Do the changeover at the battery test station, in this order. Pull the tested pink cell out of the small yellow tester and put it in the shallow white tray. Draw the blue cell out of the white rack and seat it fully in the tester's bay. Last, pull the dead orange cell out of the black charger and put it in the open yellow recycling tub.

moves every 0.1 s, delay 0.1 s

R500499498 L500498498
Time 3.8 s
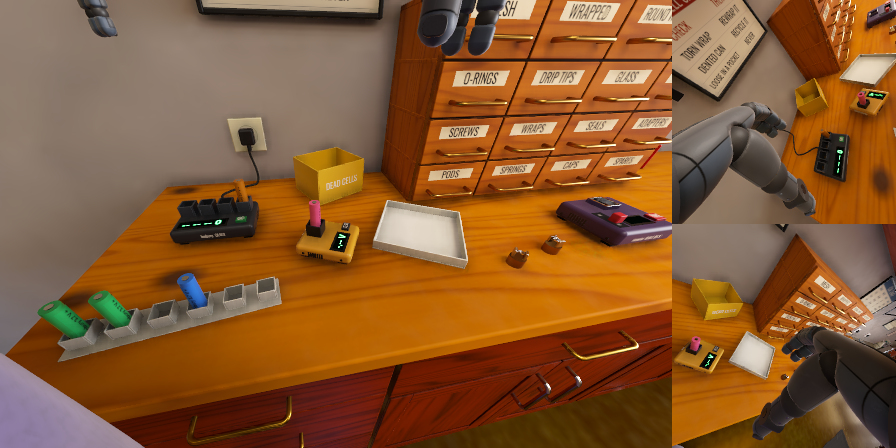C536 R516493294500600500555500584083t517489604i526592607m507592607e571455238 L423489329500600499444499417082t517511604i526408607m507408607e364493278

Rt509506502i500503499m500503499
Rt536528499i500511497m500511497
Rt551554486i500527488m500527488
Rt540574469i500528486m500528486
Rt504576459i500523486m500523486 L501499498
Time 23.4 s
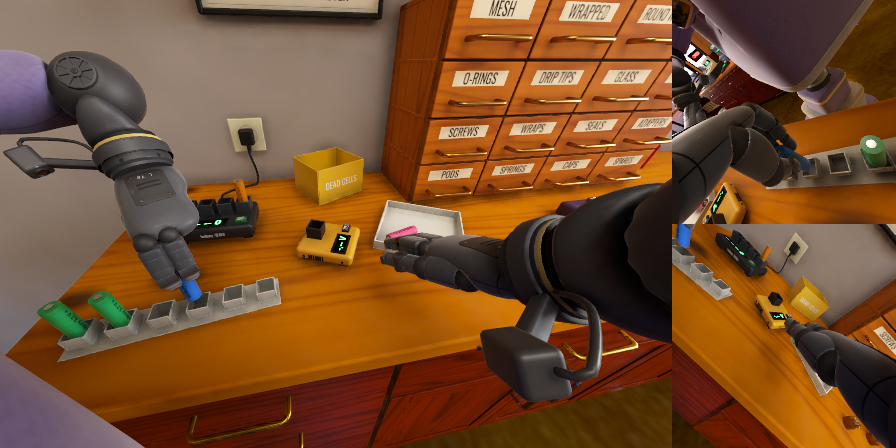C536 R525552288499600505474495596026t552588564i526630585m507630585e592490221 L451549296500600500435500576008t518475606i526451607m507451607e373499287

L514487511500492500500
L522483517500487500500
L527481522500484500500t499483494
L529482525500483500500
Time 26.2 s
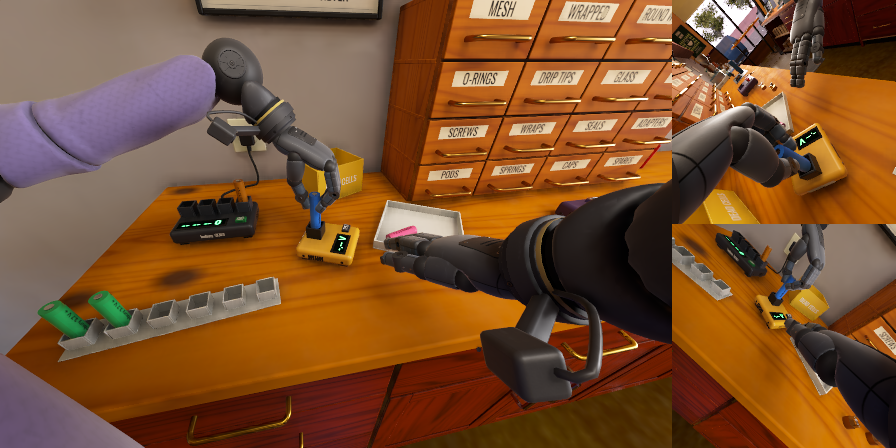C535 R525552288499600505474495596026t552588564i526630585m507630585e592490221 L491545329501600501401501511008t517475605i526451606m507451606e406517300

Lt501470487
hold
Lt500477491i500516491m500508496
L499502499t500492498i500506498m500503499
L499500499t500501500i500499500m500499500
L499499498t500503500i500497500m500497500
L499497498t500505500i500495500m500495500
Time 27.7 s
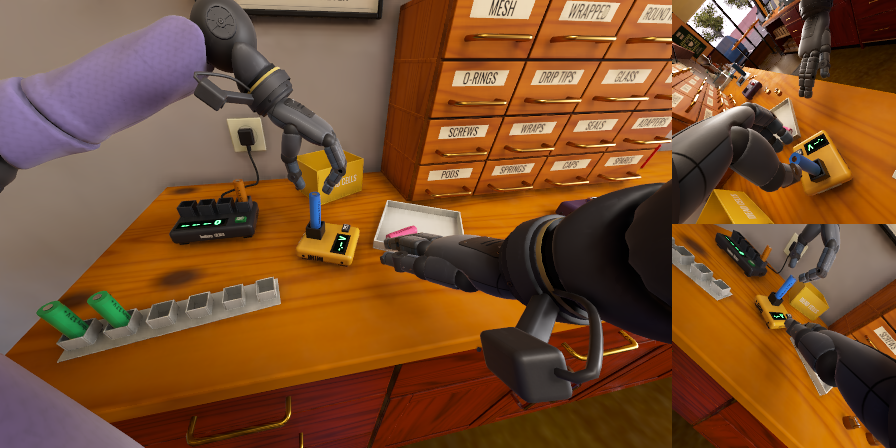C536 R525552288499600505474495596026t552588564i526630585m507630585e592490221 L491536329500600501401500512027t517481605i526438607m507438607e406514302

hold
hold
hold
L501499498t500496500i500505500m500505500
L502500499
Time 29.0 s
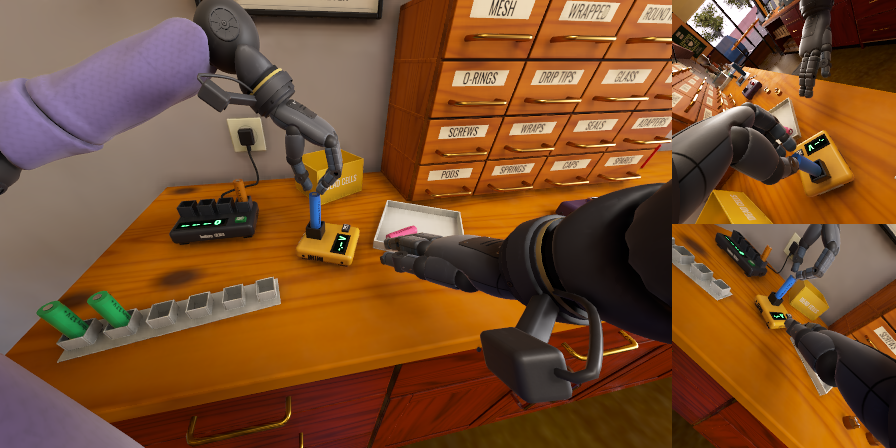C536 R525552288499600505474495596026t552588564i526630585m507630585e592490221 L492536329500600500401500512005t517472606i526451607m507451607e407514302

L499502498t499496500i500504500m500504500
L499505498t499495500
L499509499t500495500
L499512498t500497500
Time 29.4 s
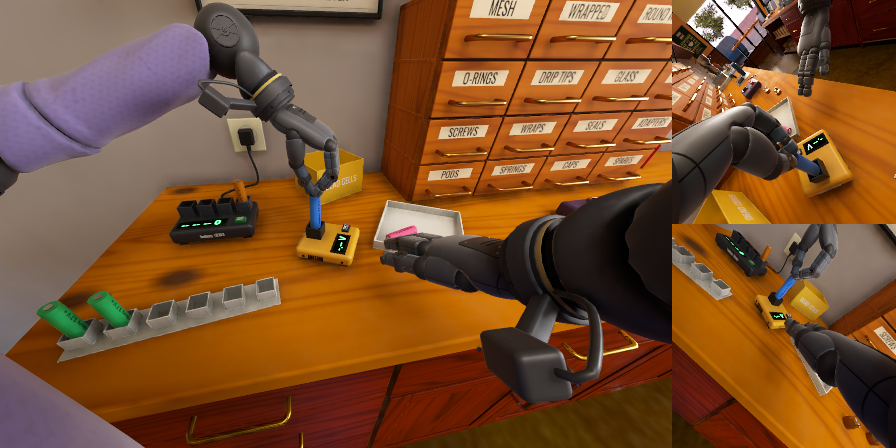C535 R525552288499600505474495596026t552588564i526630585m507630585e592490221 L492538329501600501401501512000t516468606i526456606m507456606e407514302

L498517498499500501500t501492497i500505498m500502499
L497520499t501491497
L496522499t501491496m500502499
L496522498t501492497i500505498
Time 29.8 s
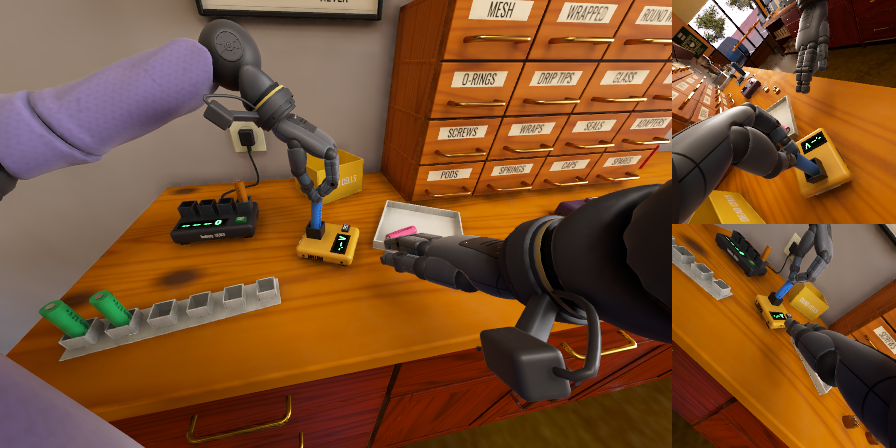C535 R525552288499600505474495596026t552588564i526630585m507630585e592490222 L492541330501600500401501511000t516466605i526458605m507458605e407516302

L497518498t501491497i500505498m500502500
L497515497t502490496i500505498
Lt502489496i500506498m500502500
L498513498t502487495i500506497
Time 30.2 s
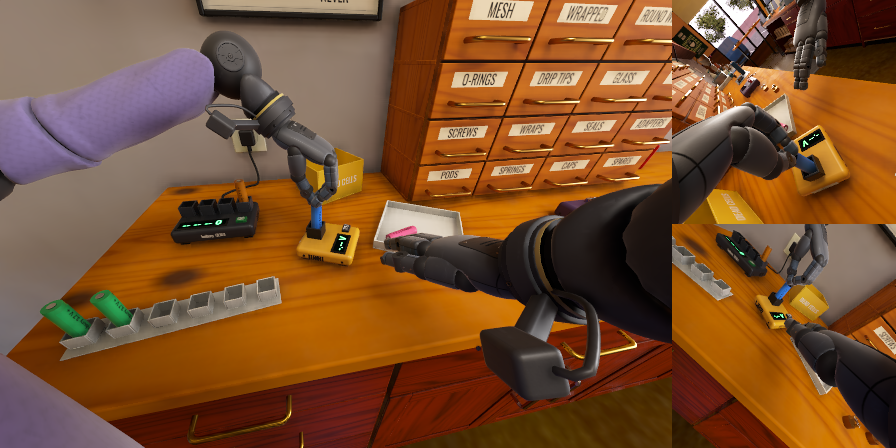C535 R525552288499600505474495596026t552588564i526630585m507630585e592490222 L492543330502600501401502511000t516467605i526459605m507459605e406516301

L498506498
L499498498t502485494i500507496m500502499
L500490498t502484494
L501484498i500508496m500503499
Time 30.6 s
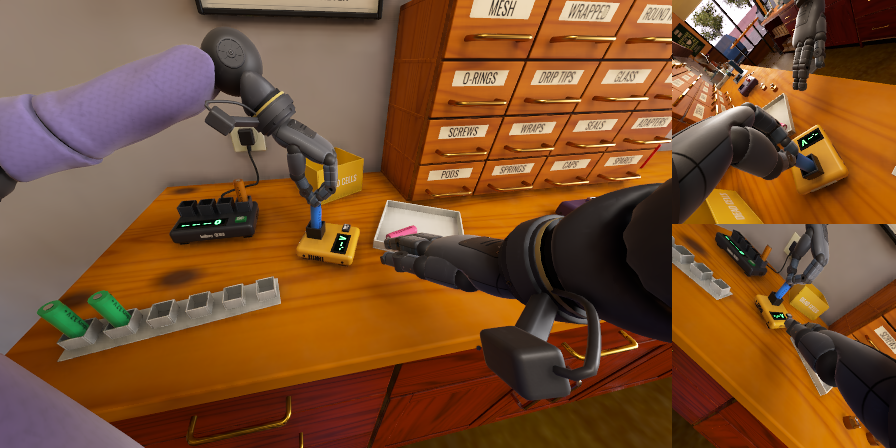C536 R525552288499600505474495596026t552588564i526630585m507630585e592490221 L491542329500600500401500512000t517465605i526459605m507459605e406516301

L500487498t502484493i500509495m500504498
Lt502483492i500510494
Lt502482492i500511494m500505498
hold
L499498500
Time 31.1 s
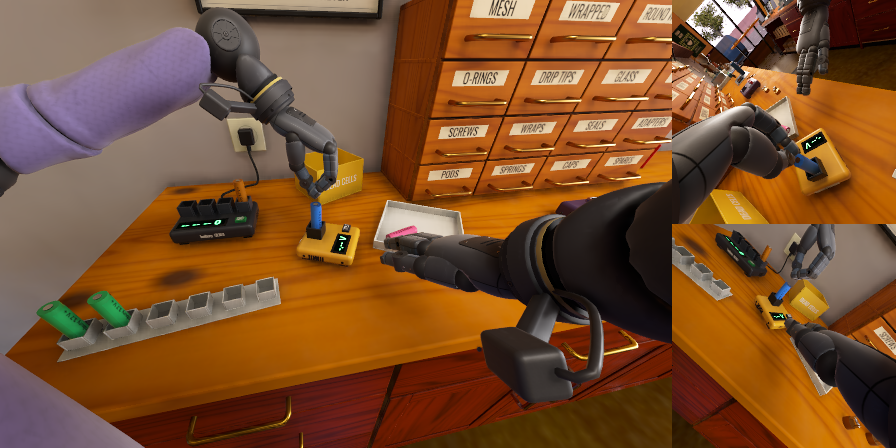C536 R525552288499600505474495596026t552588564i526630585m507630585e592490221 L491539329500600500401500512000t517464604i526459605m507459605e407515302

L493497503t502491496i500503497m500498500
L484497507t501509500i500486501m500485502
L474496512t500522501i500479501m500475501
L466495518t500523501
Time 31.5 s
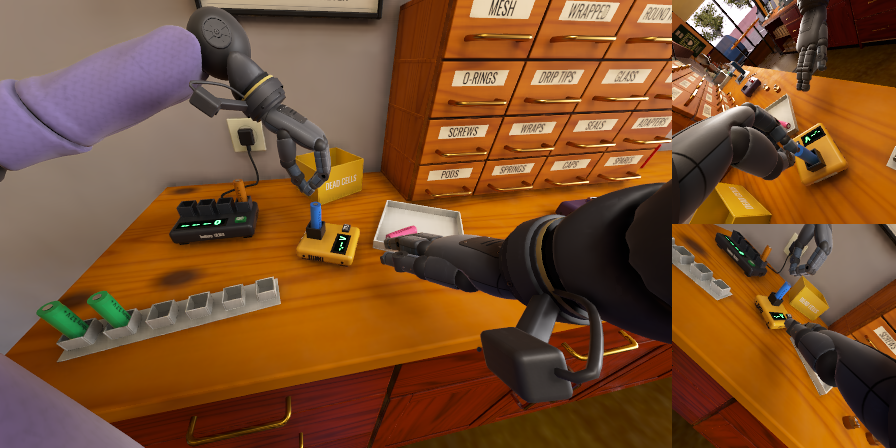C536 R525552288499600505474495596026t552588564i526630585m507630585e592490221 L487538332500600500401500512000t517466604i526452606m507452606e404513302

L461495520t500516501i500486500
L459495520t500507500
L459495520
L460497519500501500500
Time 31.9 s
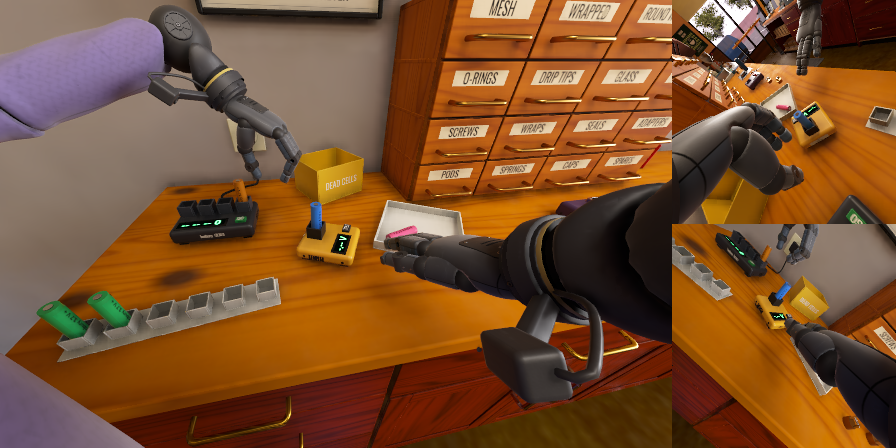C536 R525552288499600505474495596026t552588564i526630585m507630585e592490221 L470536342500600500401500512036t517486605i526434606m507434606e395509300

L465497517
L471498514
L480498509
L487498505
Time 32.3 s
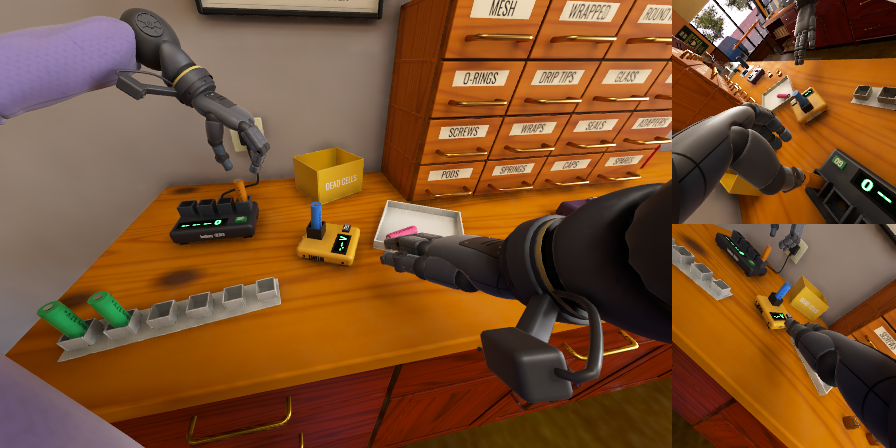C536 R525552288499600505474495596026t552588564i526630585m507630585e592490221 L456536350501600499401501512037t517486605i526434606m507434606e390505299

hold
L499498499
hold
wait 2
L498508499t500494500i500505500m500505500
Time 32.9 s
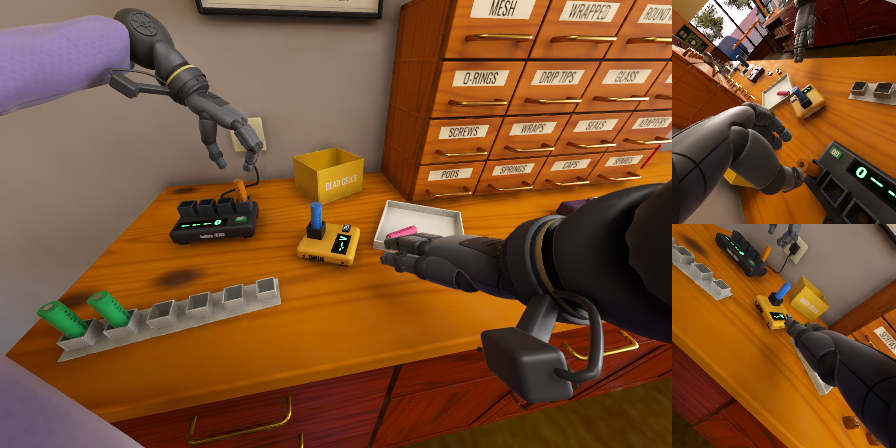C536 R525552288499600505474495596026t552588564i526630585m507630585e592490221 L454536351500600500401500512037t517486605i526434606m507434606e389504299

L497517499
L498521498i500505500m500505500
L499519498t500496500i500505500m500505500
L500516498t500497500i500505500m500505500
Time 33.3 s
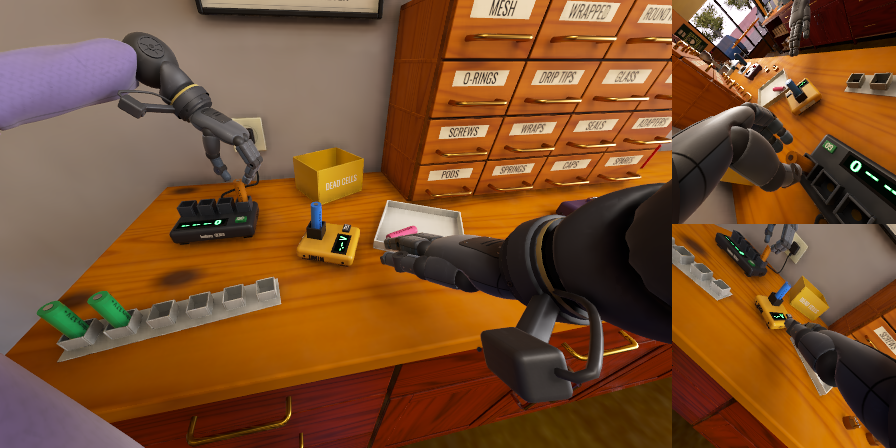C536 R525552288499600505474495596026t552588564i526630585m507630585e592490221 L453543351500600499401501512027t517481605i526439606m507439606e389506298

L500512498t500497500i500505500m500505500
L500506499t500497500i500505500m500505500
L500501499t499496500i500505500m500505500
Li500505500m500505500
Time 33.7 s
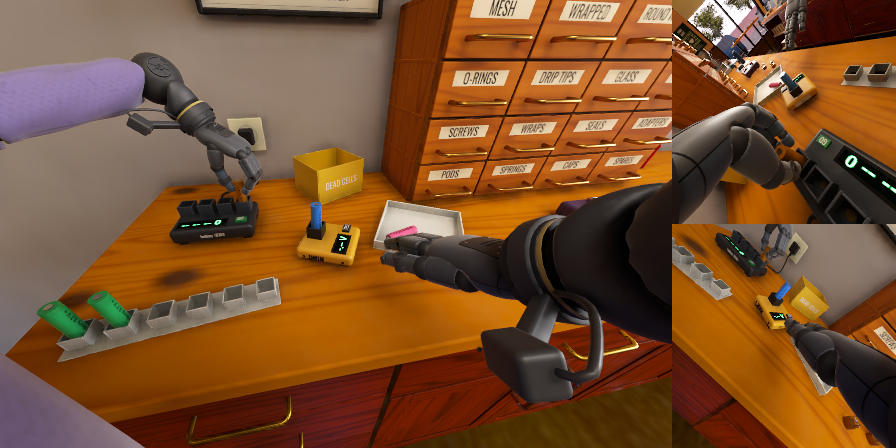C536 R525552288499600505474495596026t552588564i526630585m507630585e592490221 L453548351501600499401501512017t517478605i526445606m507445606e389508297

Lt500496500i500505500m500505500
Lt500501500i500505500m500505500
Lt500499500i500501500m500501500
Lt501493498i500504498m500502499
Lt501486496i500507496m500503498
Lt502482494i500511494m500506497
hold
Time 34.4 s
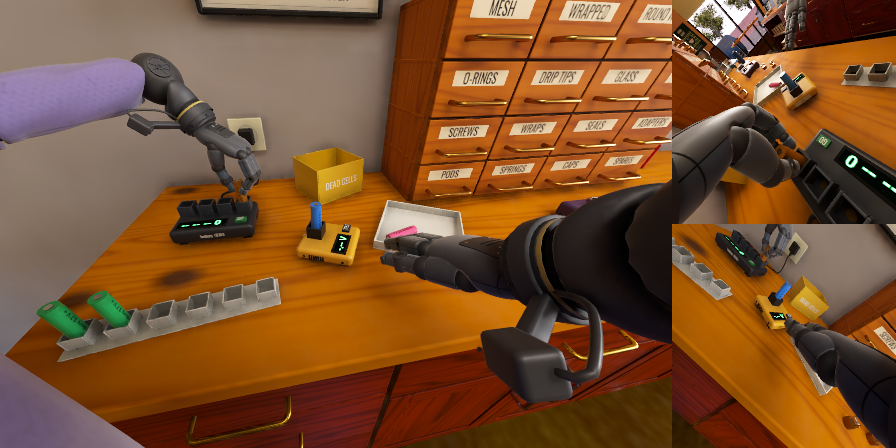C536 R525552288499600505474495596026t552588564i526630585m507630585e592490221 L453548351501600500401501512009t517474605i526449606m507449606e389508297

Li500511495
L501498498501499500500
L501496498501492500500
L500495498500485500500
L500494499500481500500
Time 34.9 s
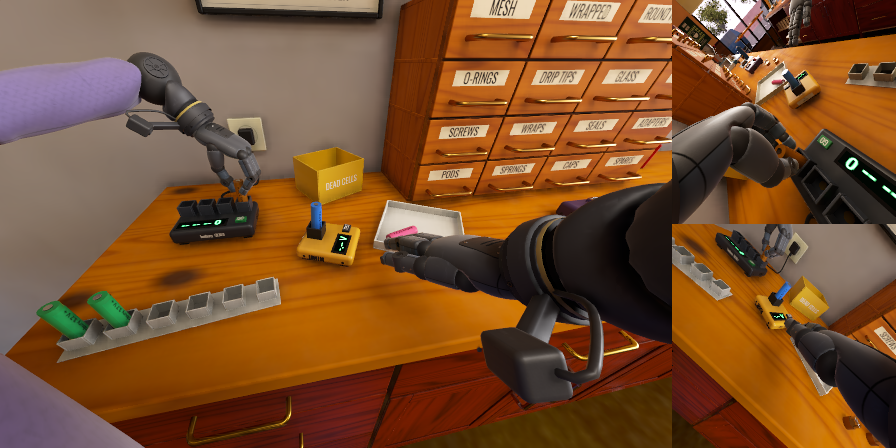C536 R525552288499600505474495596026t552588564i526630585m507630585e592490221 L453548351500600500400500504009t517474605i526450606m507450606e388508296

L501493499500482500500
L501494499500489500500
hold
hold
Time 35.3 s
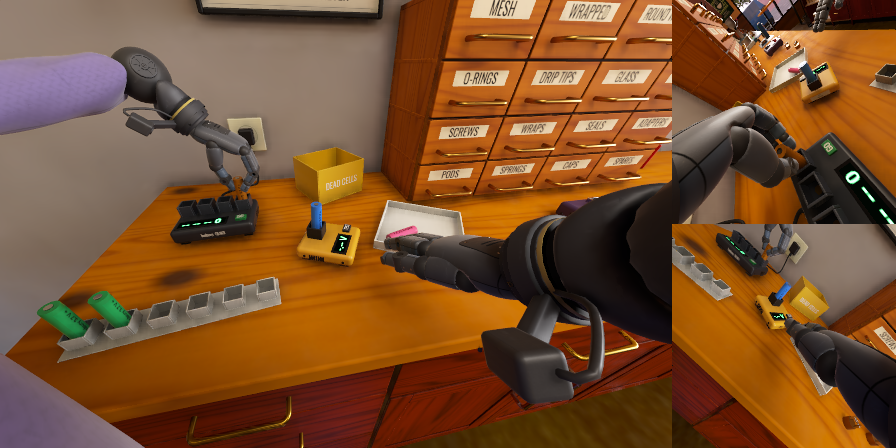C536 R525552288499600505474495596026t552588564i526630585m507630585e592490221 L453547351500600500401500484009t516474605i526450606m507450606e384506294

hold
L501497498501492500500
L501497498501482500500e494503492
L501497497500471500500e498518485
L501497497500461499500e508535479
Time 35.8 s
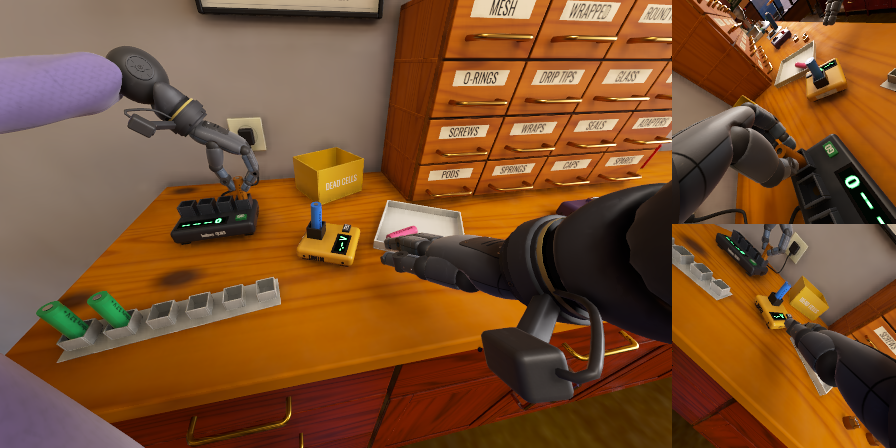C536 R525552288499600505474495596026t552588564i526630585m507630585e592490221 L453547351500600500404500472009t516474605i526450606m507450606e382506292

L500498498500456499500e513536480
L500497499500454500500
L500497499500454500500
L500497498500453500500e526524497
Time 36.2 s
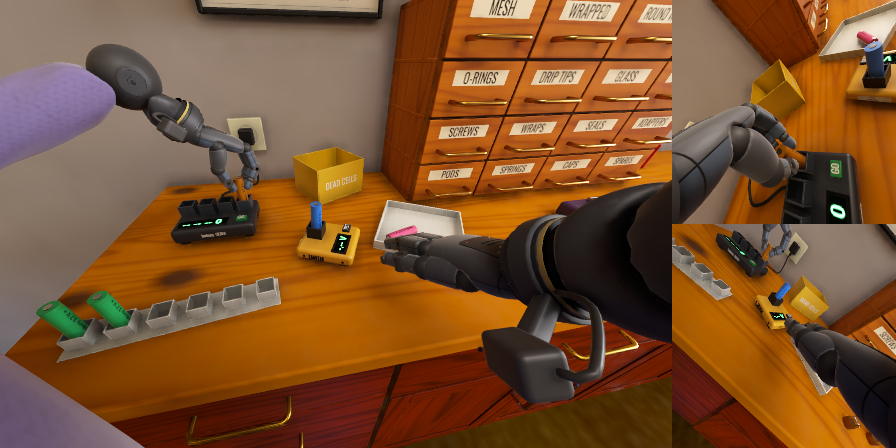C536 R525552288499600505474495596026t552588564i526630585m507630585e592490221 L453546351500600500438500421009t516474605i526450606m507450606e385519284

L500497498500477500500
L501496499500517501500
L499496499500542501500
L499496499500547500500
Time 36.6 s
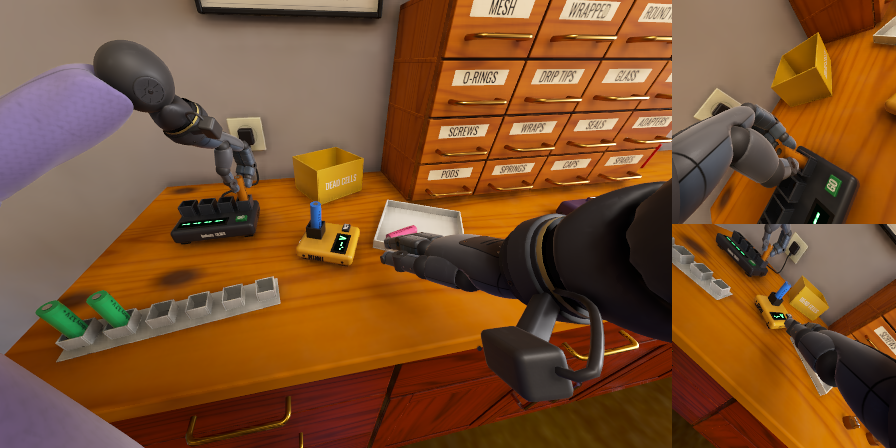C536 R525552288499600505474495596026t552588564i526630585m507630585e592490221 L453546351500600499461499408008t517474605i526450606m507450606e389523283

L499497499500546500500
L500497499500546500500e501484516
L500496499500545499500
L499496499500542499500
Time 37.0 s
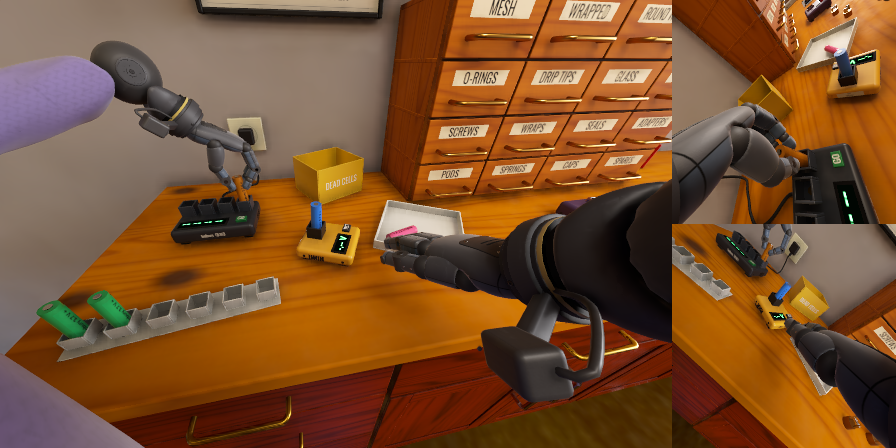C536 R525552288499600505474495596026t552588564i526630585m507630585e592490221 L453546351499600500411499454008t518474605i526450606m507450606e384514288

L499496499500537500500t499484495m500506498
L500496499500529500500
L500496498501519500500
L500497498501510500500
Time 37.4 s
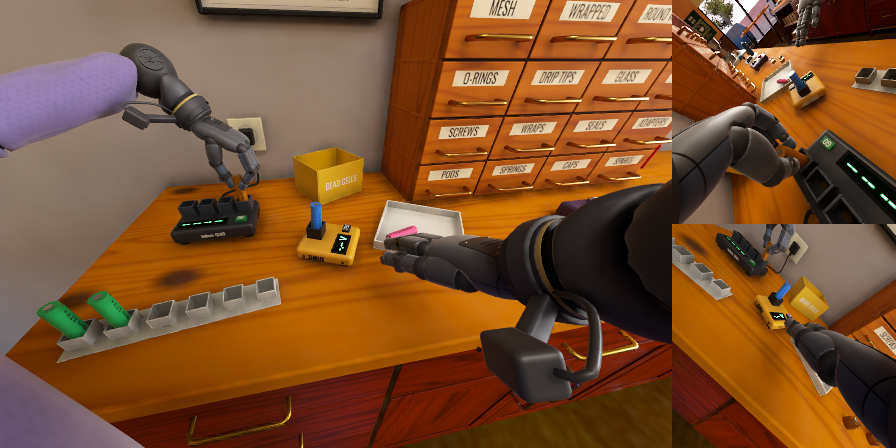C536 R525552288499600505474495596026t552588564i526630585m507630585e592490221 L453545351500600499400501506008t518474605i526450606m507450606e391511295

hold
hold
L500497498500492501500
L500497498500483501500
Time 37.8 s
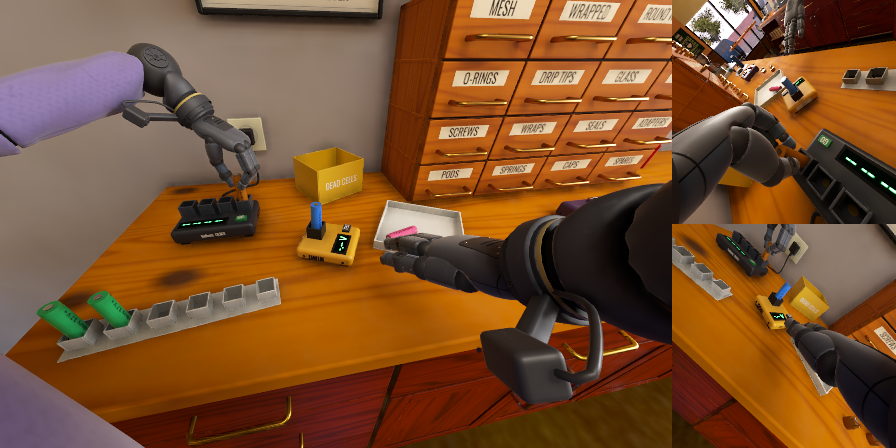C536 R525552288499600505474495596026t552588564i526630585m507630585e592490221 L453545351501600500401501515008t518474605i526450606m507450606e392511297

L500496499500471500500
L501496499500460500500e483506481
L501496498501455500500e492517478
L501496497501455499500e499520480
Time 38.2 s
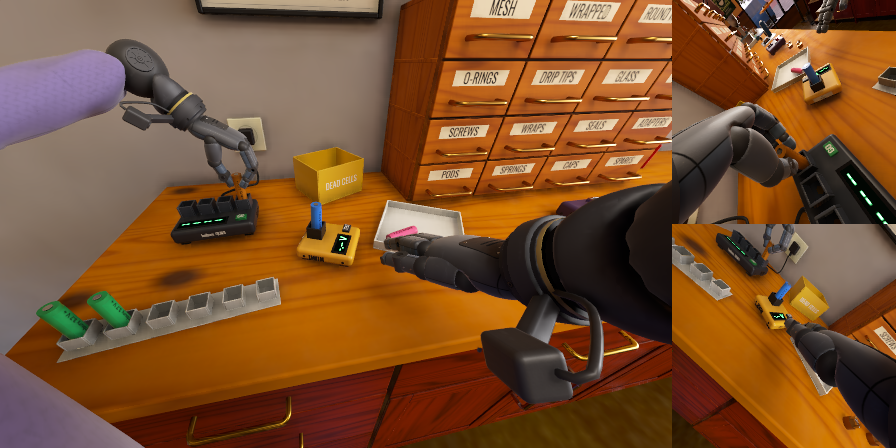C536 R525552288499600505474495596026t552588564i526630585m507630585e592490221 L453545351500600500403499474008t516474605i526450606m507450606e386512291

L501496498500454499500e504518485
L501496499500453500500e511518491
L500496499500453500500e519520496
L500495499500456499500
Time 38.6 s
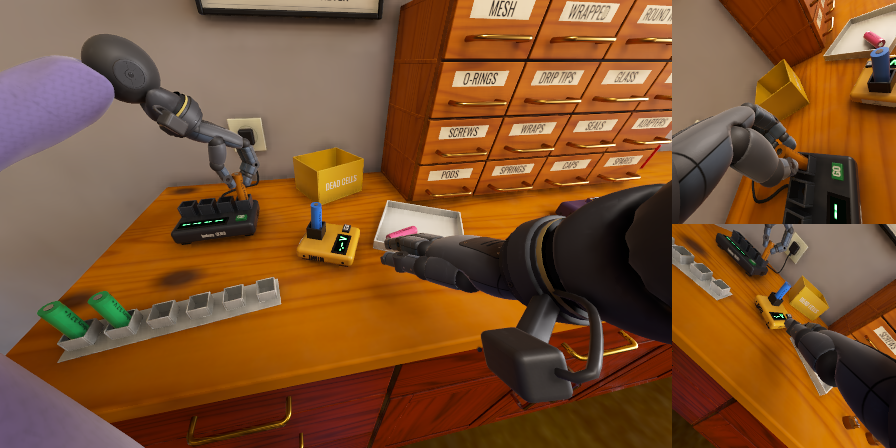C536 R525552288499600505474495596026t552588564i526630585m507630585e592490221 L453544351500600500442500419008t516474605i526450606m507450606e387521284

L500496499500486500500
L500496499500525501500
L499496499500545501500
L499496499500548500500
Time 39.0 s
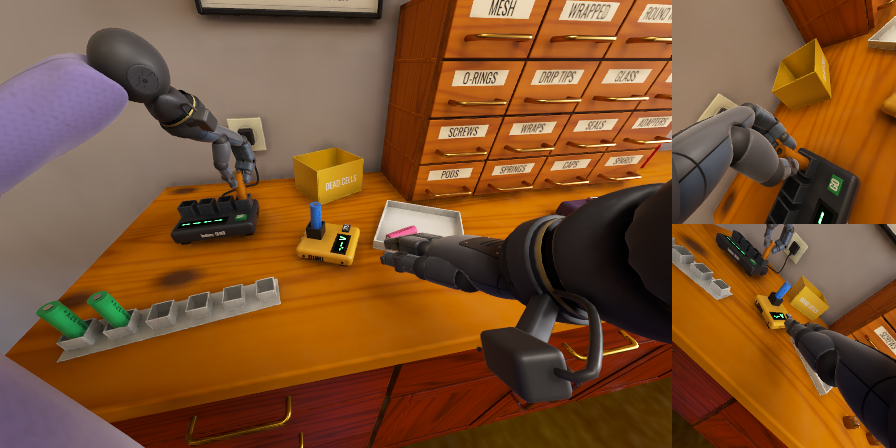C536 R525552288499600505474495596026t552588564i526630585m507630585e592490221 L453544351499600500457499410008t517474605i526450606m507450606e389522284

L500496499500547499500e494481513
L500495499500546499500e504487517
L500495499500545500500e512490521
L500496498500546500500e519491524
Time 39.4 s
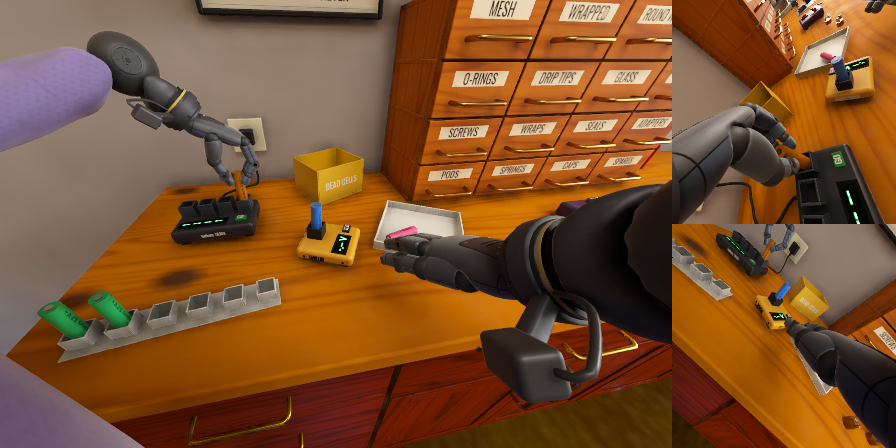C536 R525552288499600505474495596026t552588564i526630585m507630585e592490221 L453543351500600500409500459008t517474605i526450606m507450606e385514289

L500496498501532500500
L500496498501496500500
L500497498500466500500
L500497498500455500500e487510480
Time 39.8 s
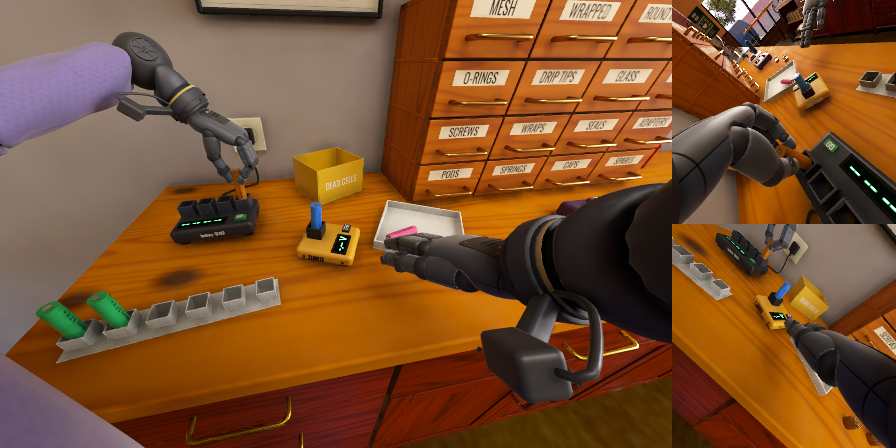C536 R525552288499600505474495596026t552588564i526630585m507630585e592490221 L453542351500600500400500493008t517474605i526450606m507450606e389512293

L501497498501457500500e499520481
L501497498501467499500
L501496499500480499500
L500496499500490500500
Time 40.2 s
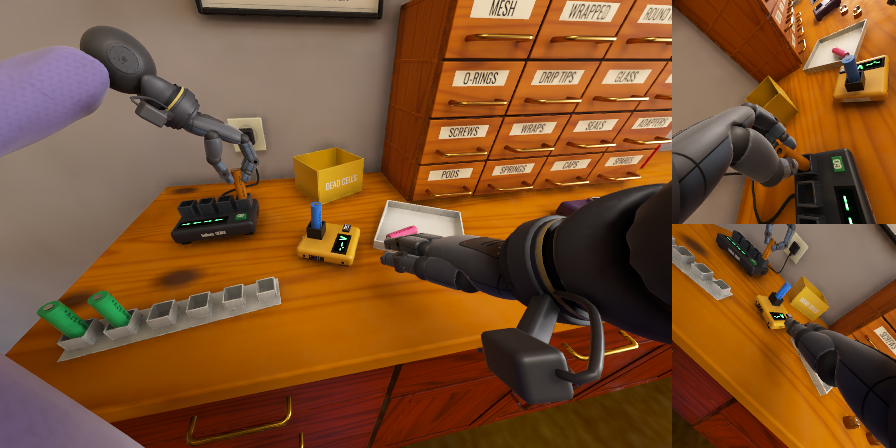C536 R525552288499600505474495596026t552588564i526630585m507630585e592490221 L453542351500600500421500439008t516474605i526450606m507450606e386518286

hold
hold
L501498498500499500500
L501499498500493500500
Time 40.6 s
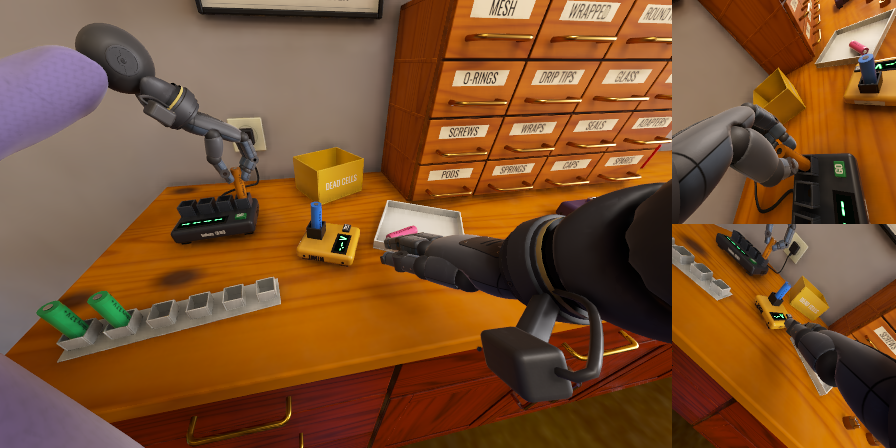C536 R525552288499600505474495596026t552588564i526630585m507630585e592490221 L453542351500600500427500432008t516474605i526450606m507450606e386518285

L500500498500484500500
L500500498500474500500
L500499498500467500500
L501498498500465500500
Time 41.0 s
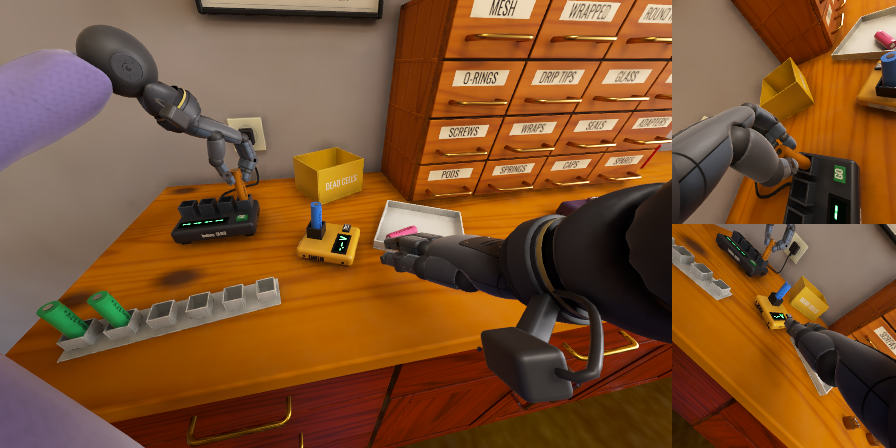C536 R525552288499600505474495596026t552588564i526630585m507630585e592490221 L453543351500600500444500417008t516474605i526450606m507450606e387521284

L500497498500471500500
L500497499500502500500
L500497499500534501500
L499497498500547501500e479479505
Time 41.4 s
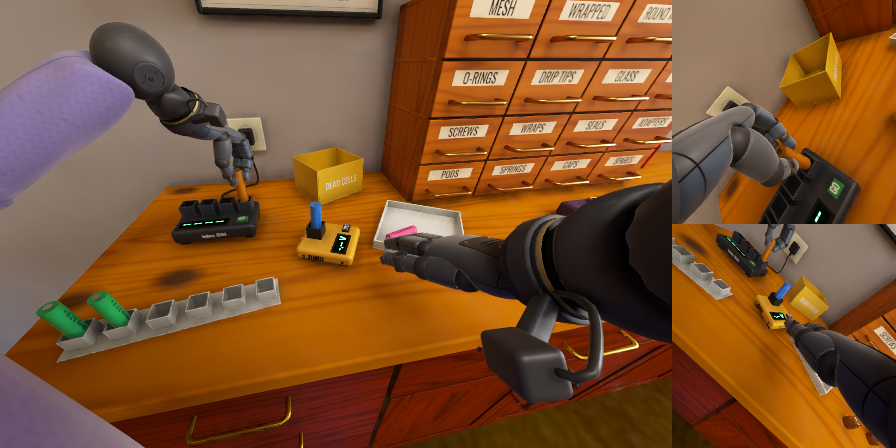C536 R525552288499600505474495596026t552588564i526630585m507630585e592490221 L453542351500600500471500404008t516474605i526450606m507450606e391525283

L499497498500548500500
L500498499500547499500
L500497500500547500500
L500497499500547500500
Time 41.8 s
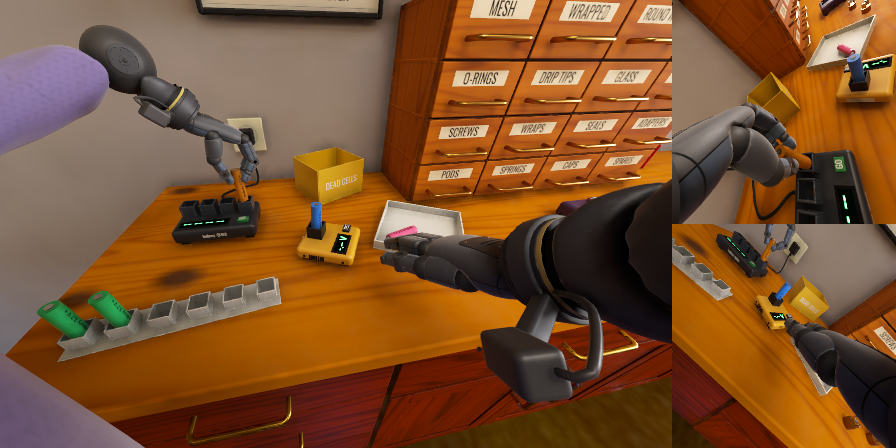C536 R525552288499600505474495596026t552588564i526630585m507630585e592490221 L453542351500600500416500445008t516474605i526450606m507450606e385516287

L500498498500547500500
L500497498500530500500
L501497499500493500500
L500498498501468500500
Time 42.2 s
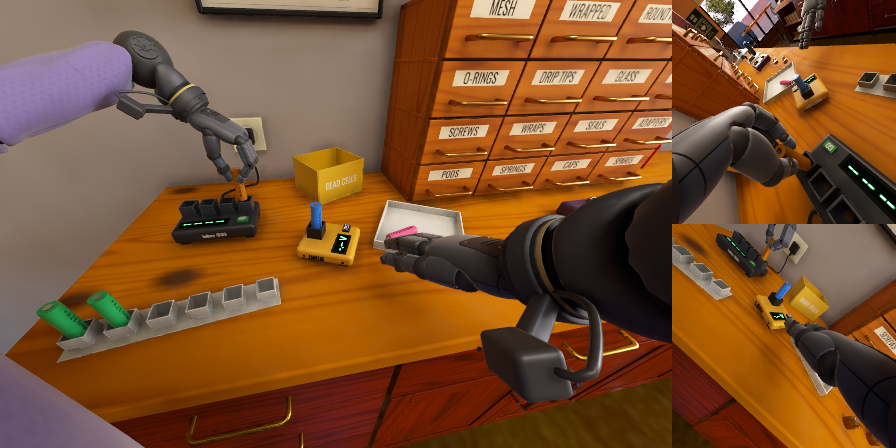C536 R525552288499600505474495596026t552588564i526630585m507630585e592490221 L453542351500600500400500503008t516474605i526450606m507450606e390511295

L499497497501469499500
L500497498501480499500
L501498499500491500500
hold
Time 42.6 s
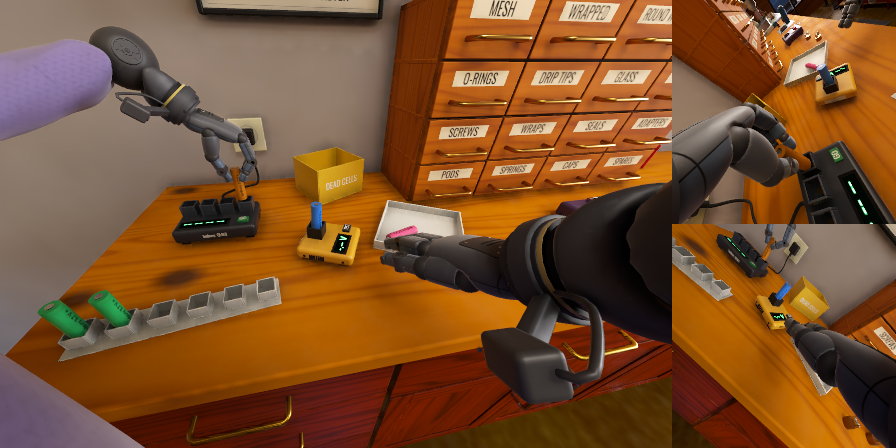C535 R525552288499600505474495596026t552588564i526630585m507630585e593490221 L453542351501600500407501464008t516474605i526450606m507450606e384512290

hold
hold
L501491498500499500500
L502483500
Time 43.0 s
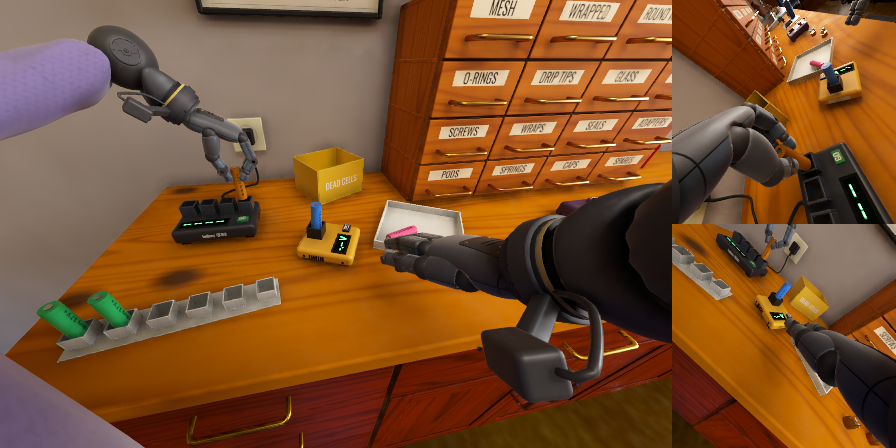C536 R525552288499600505474495596026t552588564i526630585m507630585e592490221 L453541351500600500407500462008t516474605i526450606m507450606e384512290

L507474505500498500500
L514469510500498500500
L524474518500497500500
L533483525500497500500
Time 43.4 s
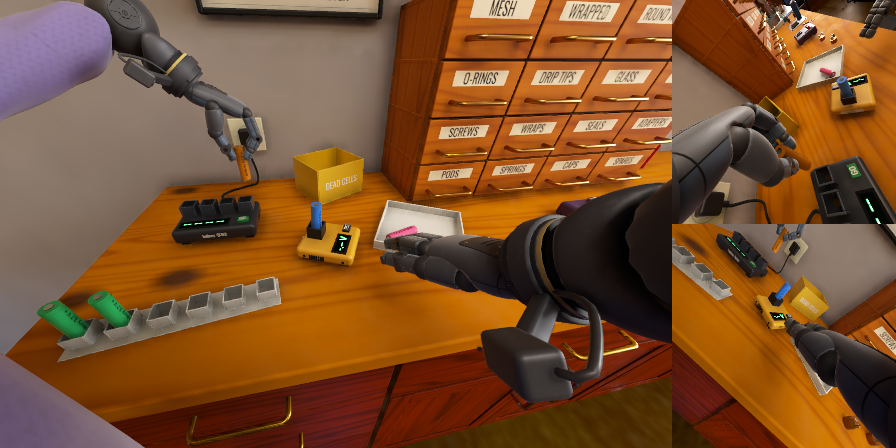C536 R525552288499600505474495596026t552588564i526630585m507630585e592490221 L457531355500600500408500460008t516474605i526450606m507450606e387509294

L538489529501497500500
L539492529501497500500
L539494529501497500500
L539495529500497500500
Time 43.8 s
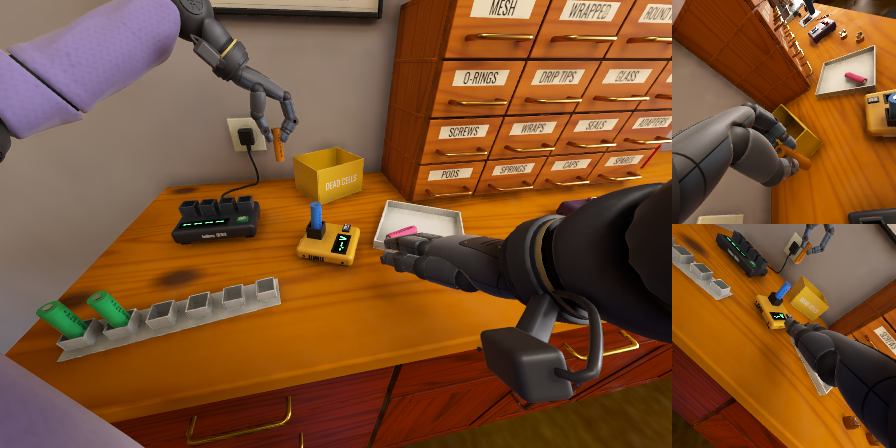C536 R525552288499600505474495596026t552588564i526630585m507630585e592490221 L474527367500600500410500456008t516474605i526450606m507450606e405508305

L539497529500497500500
L538500528501497500500
L533508524501497500500
L527518519501497499500
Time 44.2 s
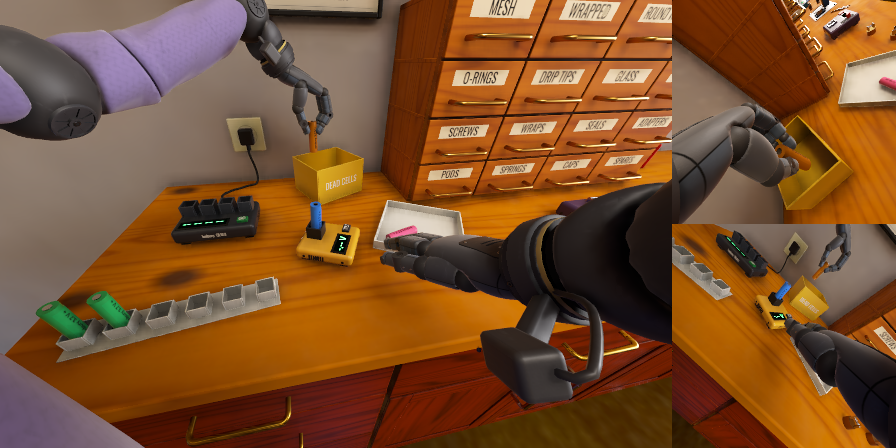C536 R525552288499600505474495596026t552588564i526630585m507630585e592490221 L491527380500600499412500452008t516474605i526450606m507450606e426502312

L516531511501497499500
L507541505501498500500
L501543500
L500537498
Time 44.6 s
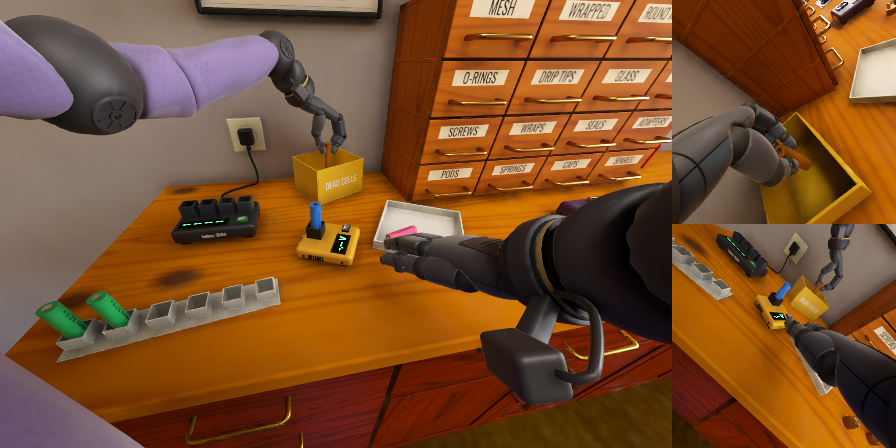C536 R524552288499600505474495596026t552588564i526630585m507630585e592490221 L497542385500600500414500449008t516474605i526450606m507450606e438501312

L499527498
L500519498
L500511498
L500508498
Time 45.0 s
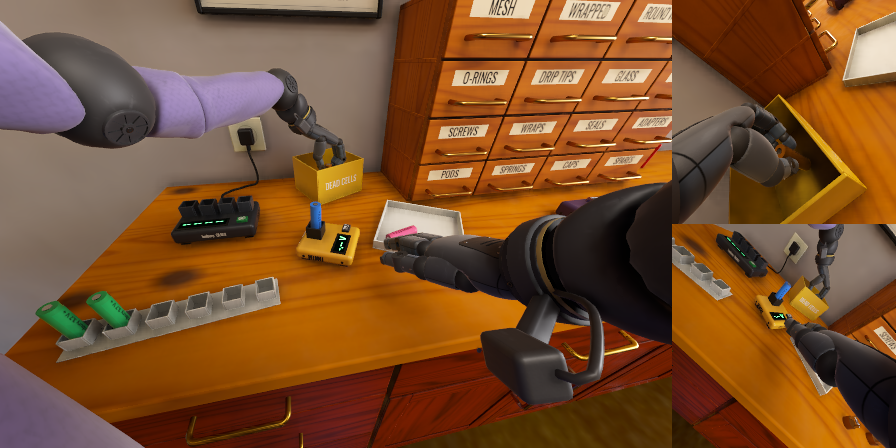C536 R525552288499600505474495596026t552588564i526630585m507630585e592490221 L497554385500600500414500449008t516474605i526450606m507450606e441504311

hold
hold
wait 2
L499498497
L499499497
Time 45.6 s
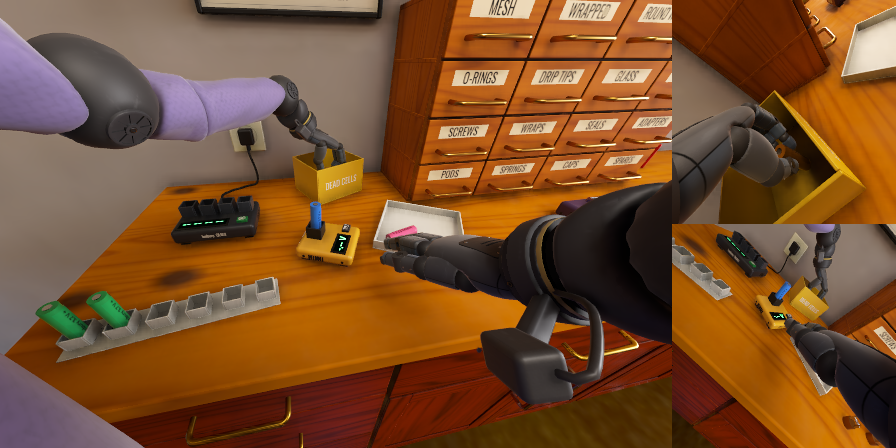C536 R525552288499600505474495596026t552588564i526630585m507630585e592490221 L497556385500600500414500449008t516474605i526450606m507450606e442504310

L500501498
L500502498
Lt502484495
hold
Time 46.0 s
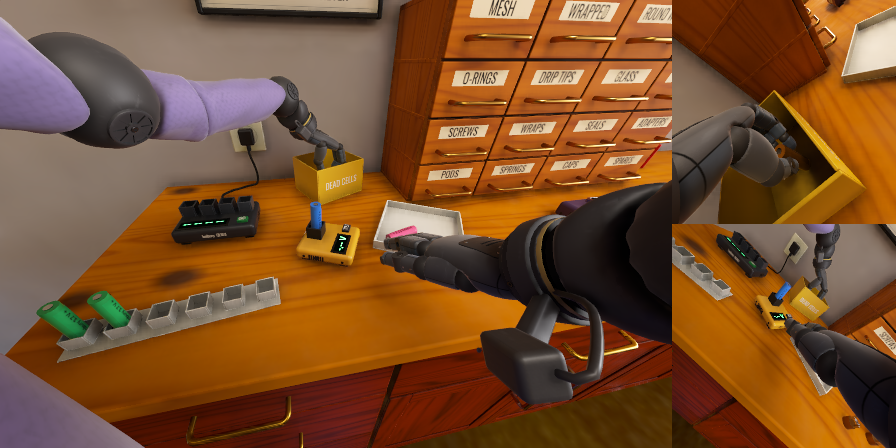C535 R525552288499600505474495596026t552588564i526630585m507630585e592490221 L497556385501600500414501449008t516474605i526450606m507450606e442504311

hold
L499501497t501492498i500506498m500503499
L499500497t499500500i500499500m500499500
L499499497t500502500i500498500m500498500
L499497497t500504500i500496500m500496500
L499490497t500509500i500489500m500490500
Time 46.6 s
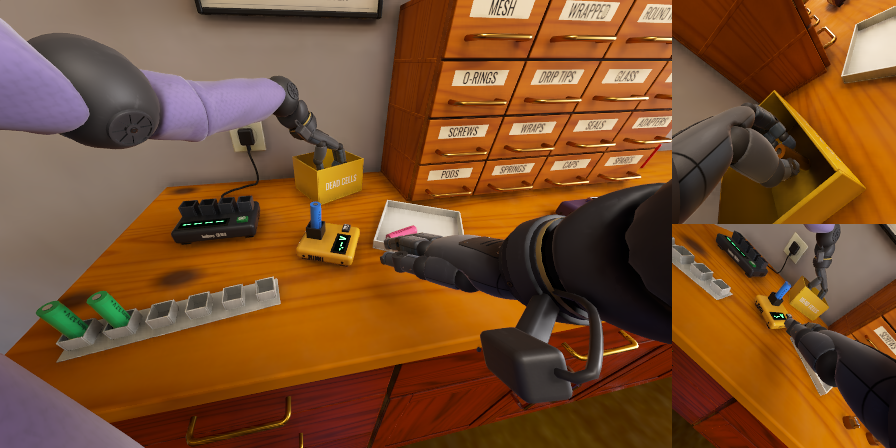C536 R525552288499600505474495596026t552588564i526630585m507630585e592490221 L497556385500600500414500449012t517476605i526448606m507448606e442504310

L500481498i500489500m500488500
L500469498t500504500i500493500m500493500
L500459498
L499455496t500499500
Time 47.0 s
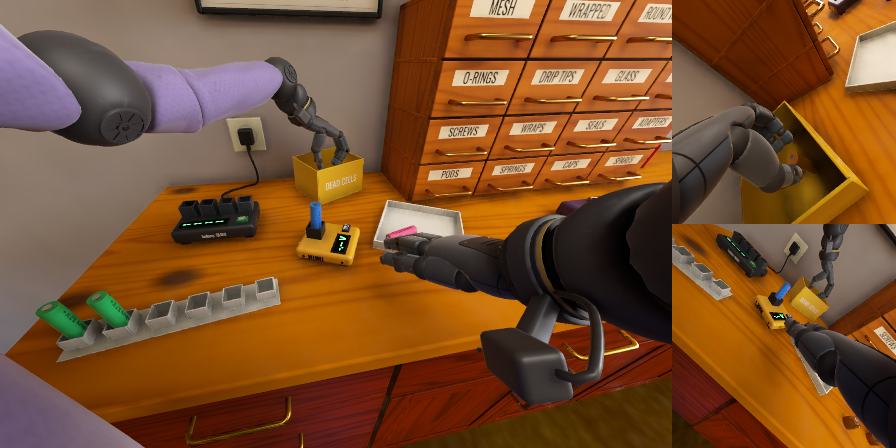C536 R524552288499600505474495596026t552588564i526630585m507630585e592490221 L497547385500600500414500449029t516483606i526438607m507438607e440503311

L499456493
L497461490
L497469487
L497479488
